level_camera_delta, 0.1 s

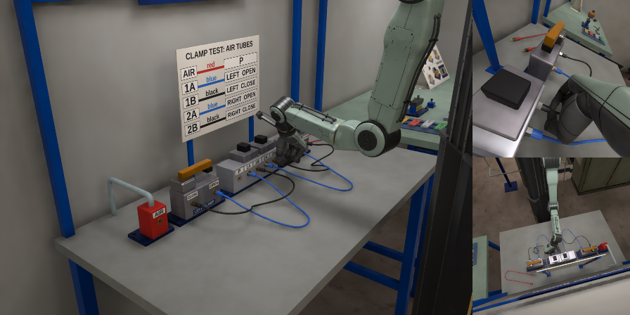R 155 642 1470, -26 96 -1, 69 20 70, 0, tips 22 48 128, 25 64 130, 8 54 76, -13 52 67. Base. Camera 689, -1 38 92, 100 2 0

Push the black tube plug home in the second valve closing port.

R499500501500500500500t504520488i505480487m500500500r500500500 B500500500
